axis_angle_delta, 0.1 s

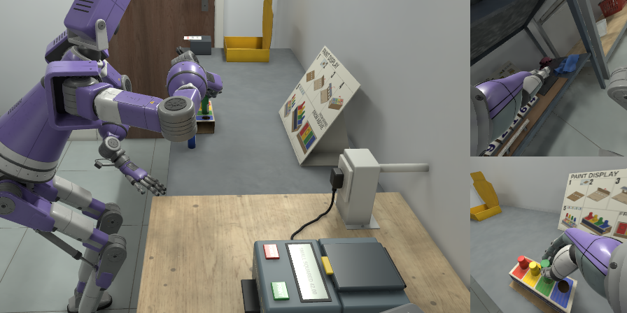R 491 5 973, -5 60 -80, 100 4 -3, 14, tips 15 31 125, 25 60 126, 6 59 125, -10 43 56. L 245 53 554, 15 -15 -98, -71 67 -22, 29, tips 56 -104 74, 27 -143 97, 4 -153 102, -18 -145 98. Base. Camera 127 -1516 1566, 26 84 -47, 96 -28 3

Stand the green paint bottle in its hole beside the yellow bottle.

right position: 0.0 -0.1 -0.7; gripper: 0.0; thumb: 0.3 1.2 -0.3; index: -0.2 -1.0 -0.3; middle: 0.0 -0.2 -0.1; ring: 0.0 0.0 0.0
left position: 0.0 0.0 0.0; gripper: 2.9; thumb: 0.0 0.0 0.0; index: 0.0 0.0 0.0; middle: 0.0 0.0 0.0; ring: 0.0 0.0 0.0
base: 0.0 0.0 0.0
